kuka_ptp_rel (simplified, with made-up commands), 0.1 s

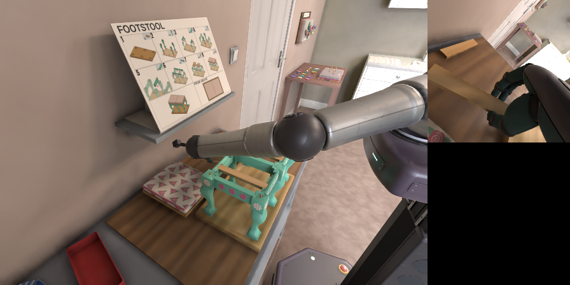R joints -34 102 -63 54 20 58 101, 644 -79 94, -4 -29 -96, 4 -96 29, 22, tips 15 29 123, 24 66 125, 7 67 125, -10 43 56, -22 42 51. Torso joints 866. Base. Camera 375 610 659, 30 -78 -55, -93 -36 1

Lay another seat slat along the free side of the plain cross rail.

PTP_REL {A1 -2.51, A2 0.00, A3 -0.92, A4 3.08, A5 -1.35, A6 -1.85, A7 -1.44}
GRIP(6.7)
